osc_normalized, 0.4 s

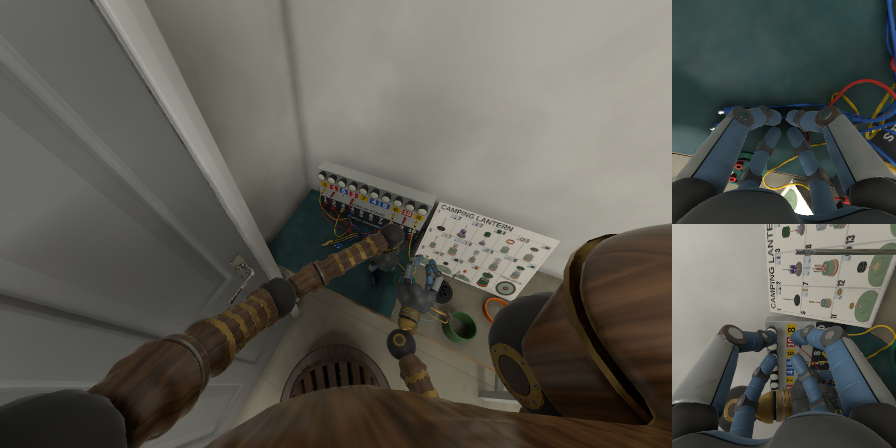R 389 -385 215, 80 -59 0, 42 57 -71, 36, tips 0 -27 179, 27 0 179, 0 28 179, -28 0 179. L 505 -281 25, 11 -2 -99, 83 56 8, 19, tips 0 19 179, 19 0 178, 0 -19 179, -20 0 179. Base. Head -10 54. Camera 104 -15 945, 57 -10 -81, -18 -98 0

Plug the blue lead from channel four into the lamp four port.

[0.000, 0.000, 0.000, 0.000, 0.000, 0.000, 0.63, 0.000, 0.000, 0.000, 0.000, 0.000, 0.000, 0.000, 0.000, 0.000, 0.000, 0.000, 0.000, 0.003, 0.003, -0.016, 0.000, 0.000, 0.000, 0.84, 0.000, -0.019, 0.000, -0.015, 0.000, -0.003, 0.000, 0.017, -0.001, 0.019, 0.000, 0.000, 0.000, 0.000, 0.000, 0.000, 0.000]
